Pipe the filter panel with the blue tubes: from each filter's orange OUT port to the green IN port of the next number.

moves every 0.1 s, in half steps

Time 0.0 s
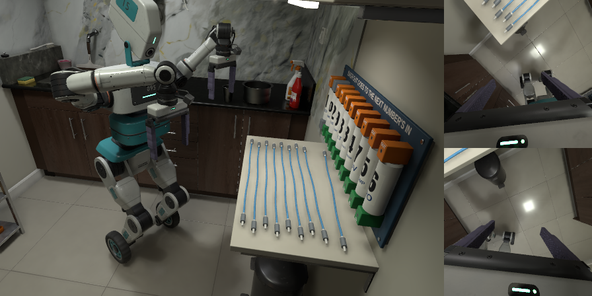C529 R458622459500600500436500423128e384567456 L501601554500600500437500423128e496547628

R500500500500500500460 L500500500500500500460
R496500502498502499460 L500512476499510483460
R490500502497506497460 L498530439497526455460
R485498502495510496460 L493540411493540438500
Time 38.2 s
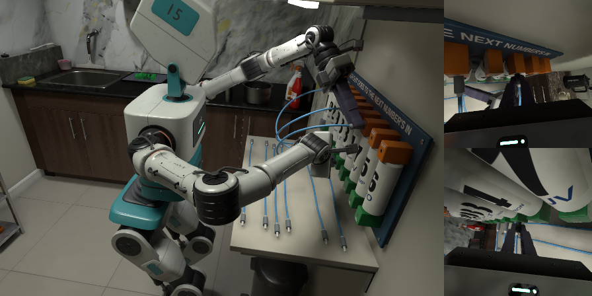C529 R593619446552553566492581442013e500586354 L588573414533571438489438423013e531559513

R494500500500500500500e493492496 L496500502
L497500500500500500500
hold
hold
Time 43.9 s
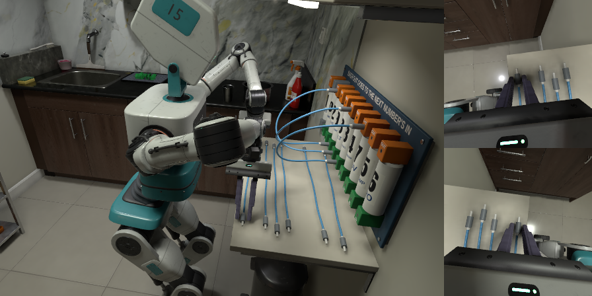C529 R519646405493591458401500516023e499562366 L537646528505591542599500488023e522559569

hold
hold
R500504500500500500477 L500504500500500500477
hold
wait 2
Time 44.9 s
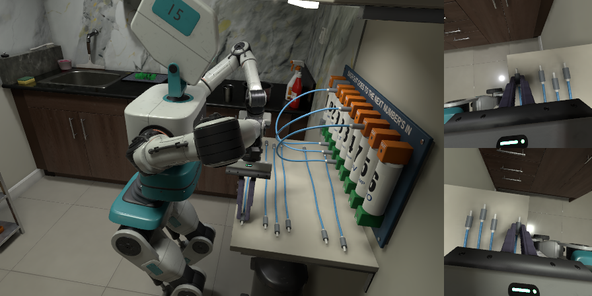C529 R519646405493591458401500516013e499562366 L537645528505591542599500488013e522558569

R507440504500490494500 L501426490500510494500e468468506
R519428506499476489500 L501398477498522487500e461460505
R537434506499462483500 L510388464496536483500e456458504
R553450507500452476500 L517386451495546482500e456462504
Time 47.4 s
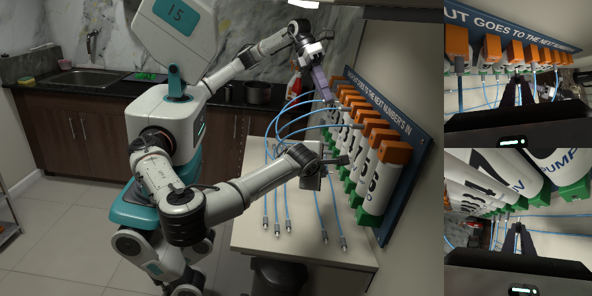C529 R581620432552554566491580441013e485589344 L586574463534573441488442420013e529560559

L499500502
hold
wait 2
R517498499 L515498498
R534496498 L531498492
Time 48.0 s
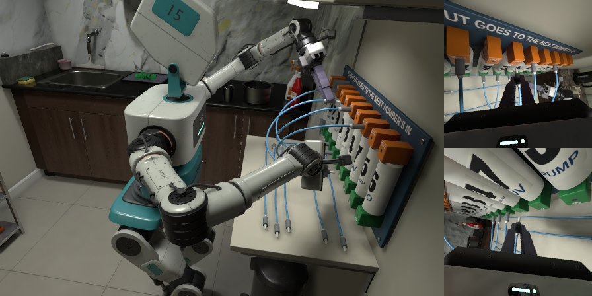C529 R584619431552554566491580441013e486589345 L588573463534573441488442420013e529560558

R537500498 L534500492
R530502497498502499500 L529500494
R529498494 L530496497498498499500
R539500492500504497500e521494513 L540498497498496496500
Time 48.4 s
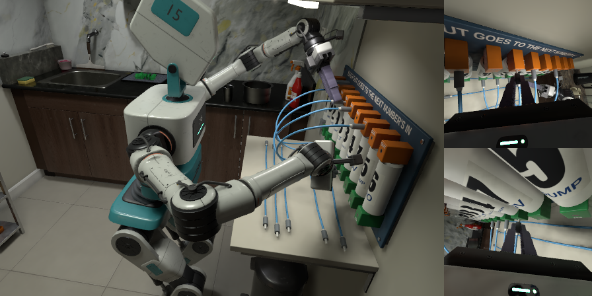C529 R589619431552555565491580440013e490589347 L592573462533574441488442420013e531560553

R547498488501506496500 L552498495498494493500
R553498488501508493500 L556496496498492490500
R553498488 L558496495
R545498489 L547496498
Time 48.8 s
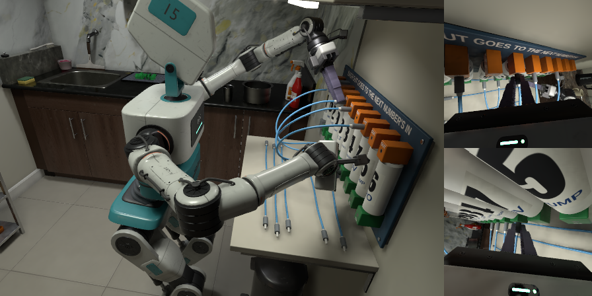C529 R591619431551555566491579440013e493589349 L595573462533575443489443418013e532560549

R531498492501508493500 L533498499494494492500
R515500495501506496500 L517498499494496495500
R504500498503504497500 L504500501495498496500
R496500502501502498500 L496500502497498497500
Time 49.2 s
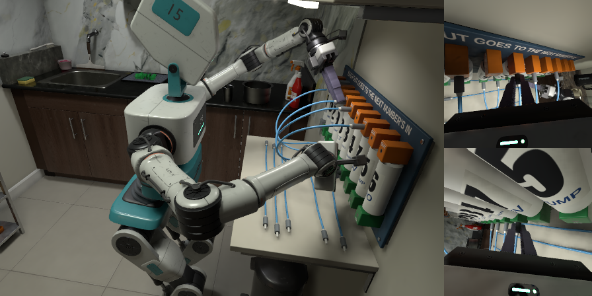C529 R591619431552554566491580441013e492589348 L595573462534574442488442420013e532560552

R494500500 L496500502
R496500502500500500500 L496500502499500502500
hold
hold
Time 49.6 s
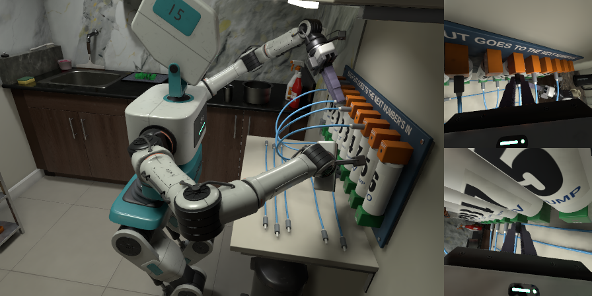C529 R591619431553554565491580441013e491589348 L595573462534573441488441420013e532561553

R494500500500498500510 L496500502500500500510
hold
hold
hold
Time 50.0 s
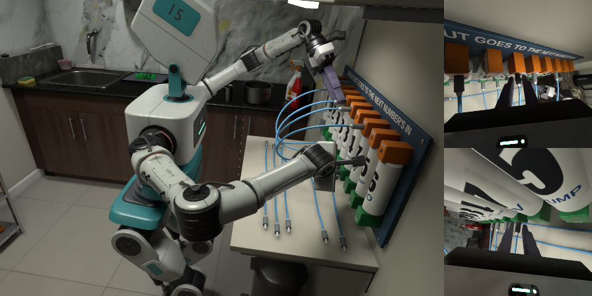C529 R590619431552554566492580441023e491589348 L594573462534573441488441420023e532561553

hold
hold
R497500497 L496498505
R476490482497504503500 L472486523497494500500
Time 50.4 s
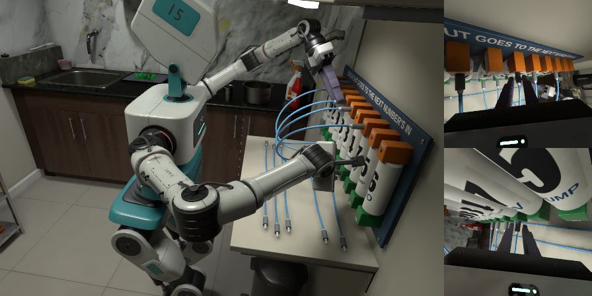C529 R590619430552554566492580441023e490589347 L594573462534573441488441420023e531561554

R454480465496508505500 L446474543493488499500e465488567
R444486461491514508500 L423480555489478498500
R445500465487518512500 L407500557486468498500
R446512471484524518500e463470491 L399516558490462499500
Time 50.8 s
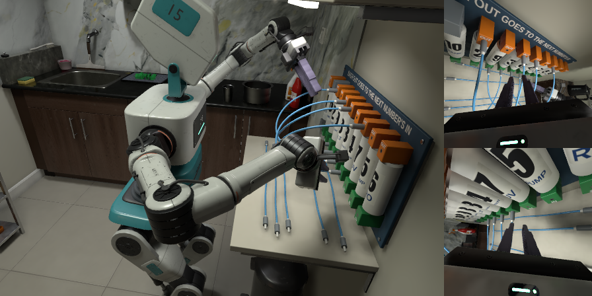C529 R578617422555563555479574437023e480586343 L576570474547567443503434425023e521560572

R446522474485528524500e473466497 L393522558495460503500
R443524471483534528500e483468501 L389526560507460514500
R439526470484540534500 L391530564522460527500
R437526469487544536500 L405538566528462541500
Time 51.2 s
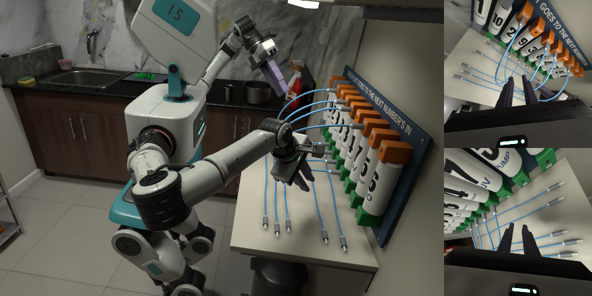C529 R565622416551580531447558439023e476579343 L552576488553577464533442426023e509555581

R437526471491544537500 L424548569527462548500
R442526475494544537500 L452572573520460550500e497492495
R442526478497544540500 L476596575512460547500e502518515
R446524482501542538500 L495610573506460542500e508540531
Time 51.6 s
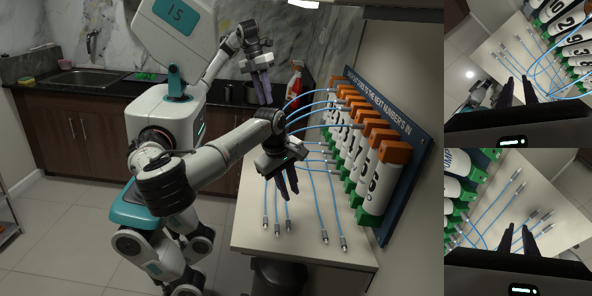C529 R552628410534593514416537460023e478574345 L543593503530594486570468436023e507554581

R451520486504540535500 L507612568501460535500e508552539
R452518485508542534500 L515612564496460531500e506562542
R452516485512542532500 L519612560492460530500e501566544
R452518485516542530500 L525612557488458532500e497568543
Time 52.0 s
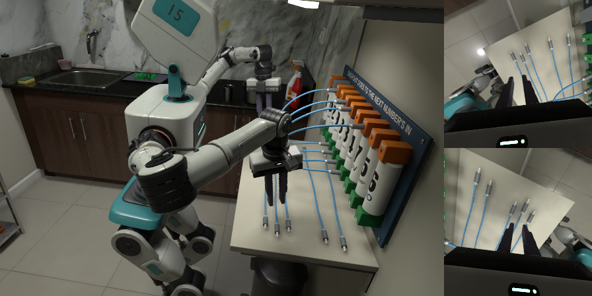C529 R541632407515598513402516491023e478573346 L547618517509599488592487462023e508567590

R455520484517542529500 L527608551486458531500e493566539
R469528486514536523500 L531596538487466523500e495554527
R489532491510524516500 L531578522490476515500
R500524494506512508500 L520546510495488506500
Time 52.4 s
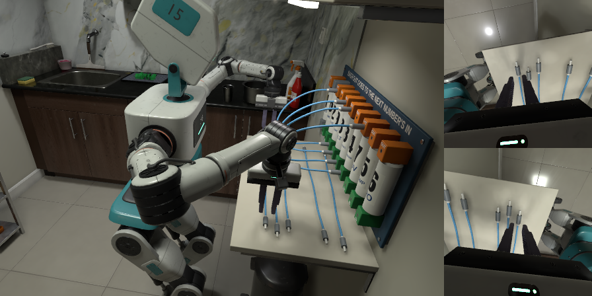C529 R536638404503598520401500515023e475576343 L553638524497598479599500485023e508579596

L507516504499496502500
hold
hold
hold
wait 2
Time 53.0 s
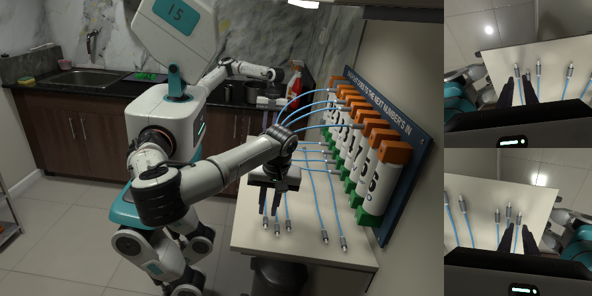C529 R536638404503598521401500516023e475577343 L553638524497598479599500486023e508580596

L501498498
hold
hold
hold
R500518500 L500518500
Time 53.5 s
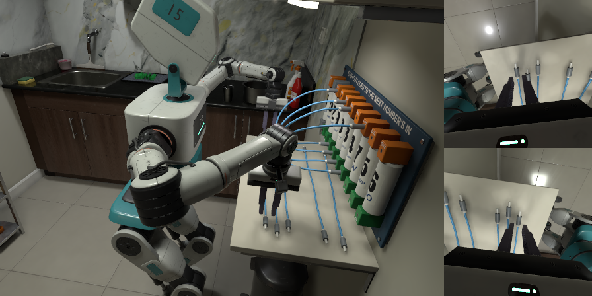C529 R536638404503598521401500516023e475577343 L554638524497598479599500486023e508579596

R501536498 L499538502
R501540498 L499540502
R500532500 L500532500
R498520499 L500518500
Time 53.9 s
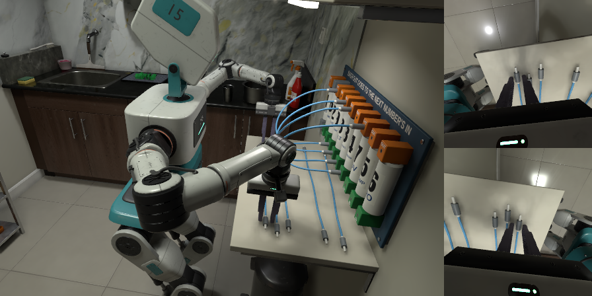C529 R536646404503598521401500516023e475580343 L553646524497598479599500486023e508582597

hold
hold
hold
R480500504489500501493e503480508 L482500503510500498493
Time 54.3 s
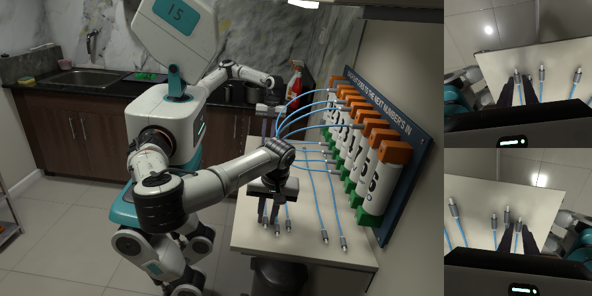C529 R536647404503598520401500516023e475580342 L553646525497598480599500486023e508582597

R461502505476498503500 L461502505524500497500
R449500506459498507500 L448502508541500496500e526456467
R448500505445498511500 L450500509555500492500e549436439
R459498504440498511500 L461498511562500490500e561424412
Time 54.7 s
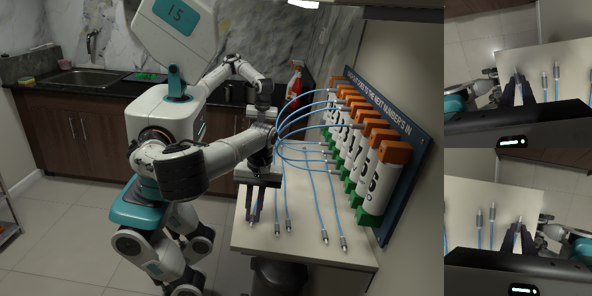C529 R526647405499600492401500515016e483570350 L544647526501600508599500486016e514574590

R472496502442500508500 L474496509558500492500
R486500498457500507500 L488498505542500494500
R494504498473500506500 L495502503527500497500
R498502499487500502500 L499504502513500498500
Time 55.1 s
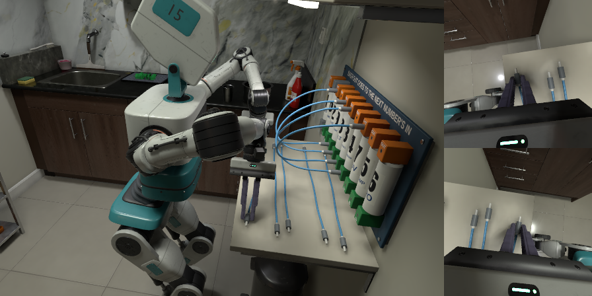C529 R522646405494591459401500514016e498560367 L540646527506591540599500486016e524564571

hold
hold
R500504500502500501500 L500504500499500502500
R500504500502500501492 L500504500499500502492
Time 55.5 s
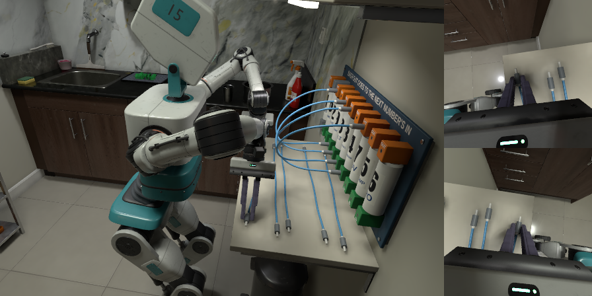C529 R522646405494590458401500514016e499559368 L540646527506590542599500486016e525563570

R500504500502500501484 L500504500499500502484
hold
hold
hold
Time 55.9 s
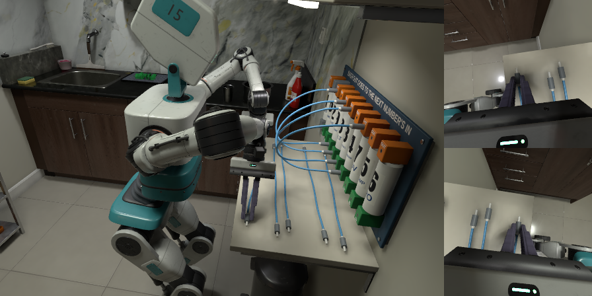C529 R522646405494590458401500514013e499560368 L540646527506590542599500486013e525563570

hold
R500496500 L500498500
R499462502501496496500 L500472497498504499500
R499422507499488492500 L502444494498508496500
R501392514500476484500e446452495 L508440488498516493500
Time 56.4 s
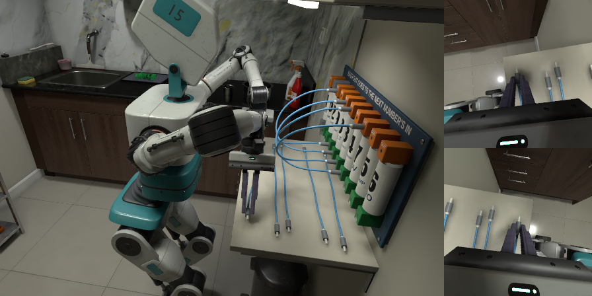C529 R522638406499591458401503510013e495556367 L540640527509591541599498483013e523561571

R505380518500466476500e434450493 L519450482498524490500
R513376525501456469500e428462485 L528464480496532486500
R522376530505450467500e432478477 L535474475493538483500
R532378539506448468500e440492474 L539480473492540482500
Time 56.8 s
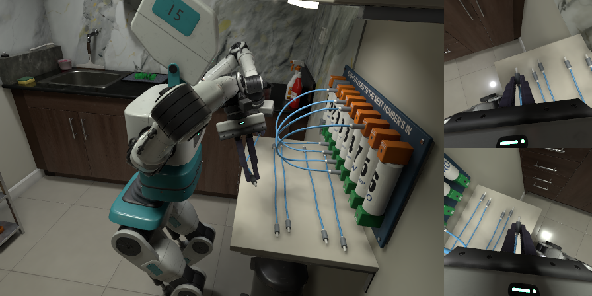C529 R524614410527589462404522484013e480548364 L545632523524590536593490465013e520558573

R544382547511448470500e457502476 L542484470490542484500
R553390558512448474500e478506483 L544484472489542485500
R561396567513452477500e498504496 L544480472489540485500
R567410578512456481500e518498510 L542480473488540487500
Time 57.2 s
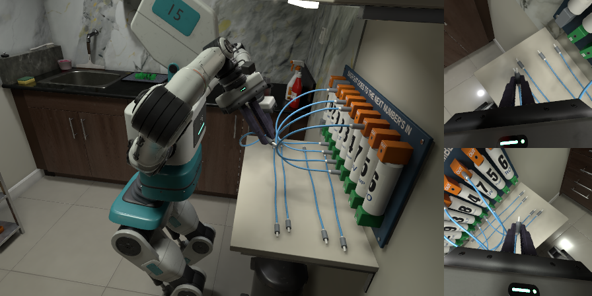C529 R534589421555582486424543452013e475548361 L554628517543588519576476439013e517561579

R569420588512460484500e530494521 L539482473486538485500
R567432599515464483500e537490530 L538484475485536487500
R564444606516468485500e542490537 L535486475484536488500
R560456614518472486500e545490542 L534488477482534490500
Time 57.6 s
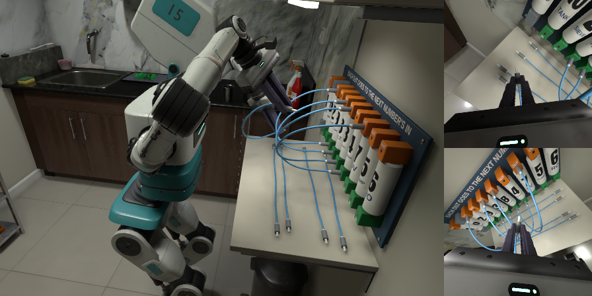C529 R548572441565575511445556438013e483546368 L563624511554584496553463424013e512569589

R557464620518474486500 L533490478482534490500
R552474623518476486500 L531492480481532491500
R550482624519478487500 L530494478480530493500
R549490626521480489500e549506554 L527496478480530493500
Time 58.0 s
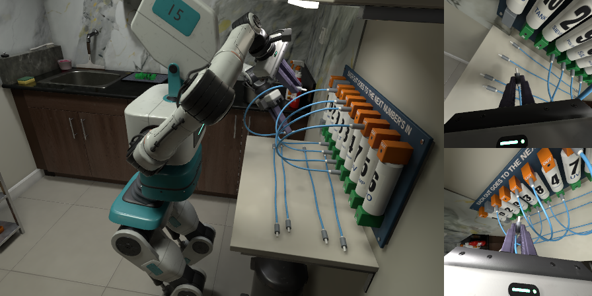C529 R561564470568565535465570437013e494545379 L570622506555577468527447420013e506579597

R549498626522480490500e549510554 L526496480478530494500
R550506624523478489500e553520552 L526496480477530496500
R552514623525478490500 L526496480476528497500
R554522620525478493500 L524496479476528497500
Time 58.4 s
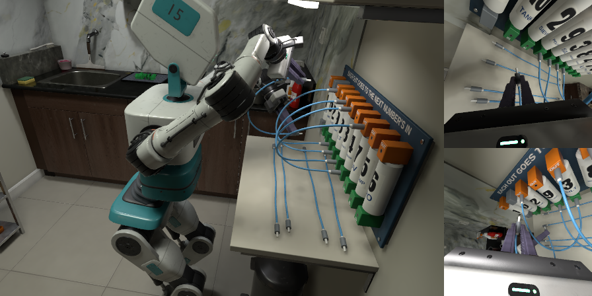C529 R572565498565553555480581445013e505549392 L576621501548568444508433426013e503586601

R558526615525480493500 L526494480473526497500
R565530608525480493500 L531494480473526500500
R570532599524480494500 L541494480476524500500
R574528570520484496500 L550494480482518500500
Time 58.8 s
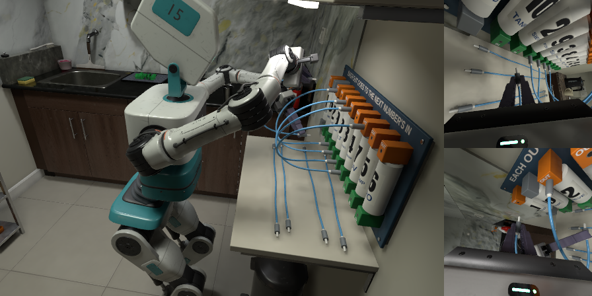C529 R586570521557539572492590458013e518562405 L583620497535555424495420440013e506591600

R568522541513490498500 L551496484487510499500
R542512516507496498500 L532496491
R514504505 L511498496498502499500e508494494
hold
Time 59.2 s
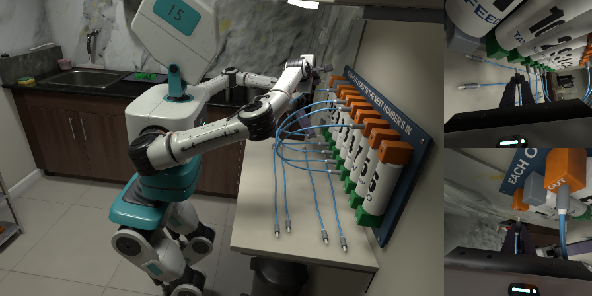C529 R595573527554534577495593463013e523570412 L591620495531550419492417445013e511591596

L498500499500500500500
hold
hold
R500502500 L499500502
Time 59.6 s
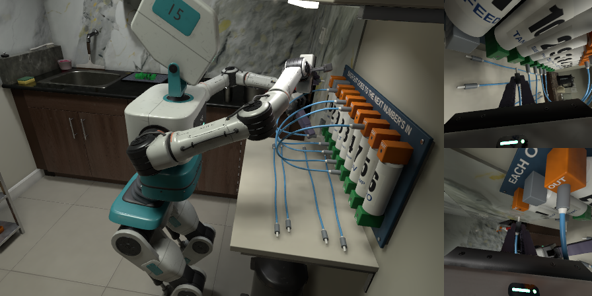C529 R595573527554534577495593463013e523570412 L591620495531550419492417445013e511591596

R501502498 L499502502
L499502502
hold
hold
R511498499 L511498496
